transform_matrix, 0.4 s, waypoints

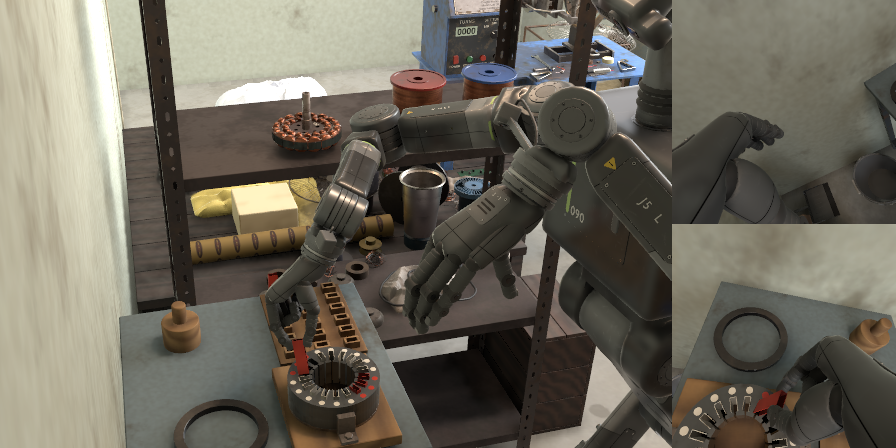R 499 -141 115, -4 39 -92, 92 -35 -19, 5, tips 15 33 124, 16 60 125, 7 45 63, -10 43 56, -22 42 51. L 424 239 431, 0 0 -100, -100 0 0, 96, tips 15 12 123, 21 -106 124, 4 -106 125, -13 -107 122, -28 -104 102. Camera 806 901 964, -29 -81 -50, -94 34 0
right matrix: 0.396 0.917 -0.044 0.499 0.851 -0.348 0.394 -0.141 0.346 -0.193 -0.918 0.115; gripper: 0.005; thumb: 0.015 0.033 0.124; index: 0.016 0.060 0.125; middle: 0.007 0.045 0.063; ring: -0.010 0.043 0.056; little: -0.022 0.042 0.051
left matrix: 0.000 -1.000 -0.001 0.424 -1.000 0.000 0.001 0.239 -0.001 0.001 -1.000 0.431; gripper: 0.096; thumb: 0.015 0.012 0.123; index: 0.021 -0.106 0.124; middle: 0.004 -0.106 0.125; ring: -0.013 -0.107 0.122; little: -0.028 -0.104 0.102

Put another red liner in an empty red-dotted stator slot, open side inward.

right matrix: 0.410 0.912 -0.029 0.499 0.883 -0.389 0.262 -0.137 0.228 -0.133 -0.965 0.113; gripper: 0.000; thumb: 0.016 0.041 0.121; index: 0.018 0.052 0.122; little: -0.022 0.042 0.050
left matrix: 0.000 -1.000 -0.001 0.424 -1.000 0.000 0.001 0.238 -0.001 0.001 -1.000 0.432
